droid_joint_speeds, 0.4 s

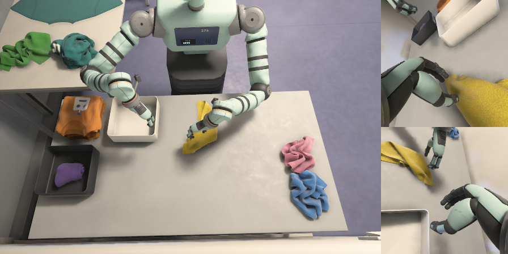R joints 58 59 -18 115 122 -122 50, 482 -221 961, -15 -17 -97, 66 71 -23, 39, tips 12 14 104, 18 65 105, 3 66 105. L joints 59 20 -29 97 91 -106 18, 508 -8 852, -2 3 -100, -28 96 3, 39, tips 13 -14 104, 18 -65 105, 4 -65 105. Torso joints 174. Base. Camera 919 -21 1797, -42 -2 -91, 2 100 -3

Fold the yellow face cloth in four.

[-0.12, 0.07, 0.10, 0.17, 0.06, 0.06, -0.06, 0.51, 0.000, 0.000, 0.000, 0.000, 0.000, 0.000, 0.000, 0.000, 0.000, 0.11, -0.30, -0.01, -0.57, -0.18, 0.29, -0.60, 0.51, 0.000, 0.000, 0.000, 0.000, 0.000, 0.000, 0.000, 0.000, 0.000, 0.000, 0.000, 0.000, 0.000]
